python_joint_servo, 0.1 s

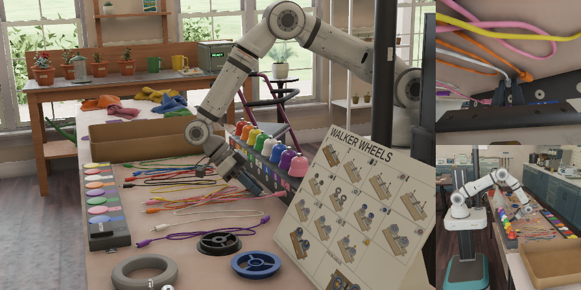R joints -85 55 91 17 77 13, 39 447 816, -34 -62 -70, 88 -48 0, 11. Torso joints 492. Base. Camera -1252 827 1302, 95 -20 -26, -22 -97 -4
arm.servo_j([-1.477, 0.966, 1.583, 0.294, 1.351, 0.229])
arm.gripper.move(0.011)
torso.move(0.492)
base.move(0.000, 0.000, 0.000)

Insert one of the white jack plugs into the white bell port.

arm.servo_j([-1.478, 0.942, 1.579, 0.290, 1.372, 0.229])
arm.gripper.move(0.000)
